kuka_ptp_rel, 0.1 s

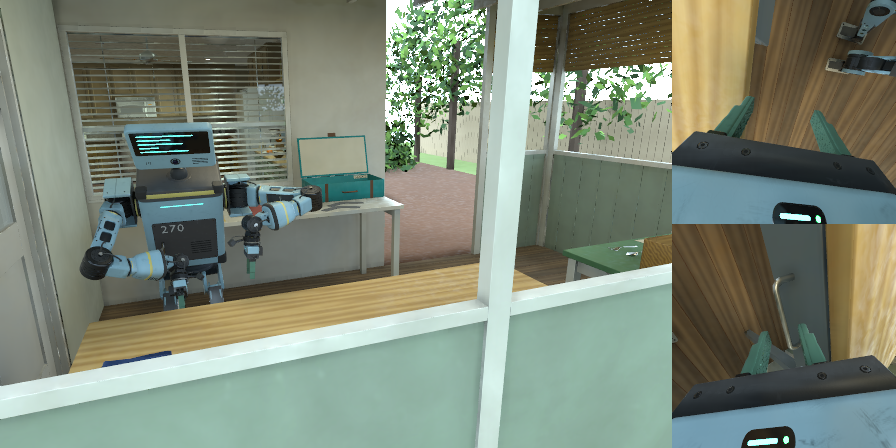R joints 91 16 -117 123 18 -96 30, 360 -40 751, 60 1 -80, 80 -1 60, 39. L joints 116 67 -106 141 72 -72 -14, 344 240 872, 11 -11 -99, -99 0 -11, 80. Torso joints 415. Base. Camera 2086 32 1547, -91 31 -26, 32 95 -2

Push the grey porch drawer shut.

R: PTP_REL {A1 0.44, A2 0.77, A3 1.10, A4 1.67, A5 2.01, A6 -0.27, A7 -0.50}
R: GRIP(45.8)
